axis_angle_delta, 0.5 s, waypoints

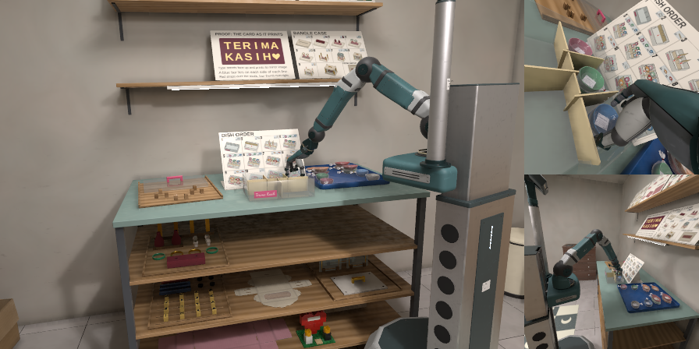R 655 208 62, -2 1 -100, 95 30 -2, 45, tips 15 6 125, 15 88 125, 7 44 66. Base. Camera -766 1222 466, 84 -49 -22, -51 -86 -3

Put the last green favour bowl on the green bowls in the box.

position: 0.0 0.0 5.2; rotation: 0.80 0.24 0.55 0.1; thumb: 0.0 0.0 0.0; index: 0.0 0.0 0.0; middle: 0.0 0.0 0.8
base: 0.0 0.0 0.0
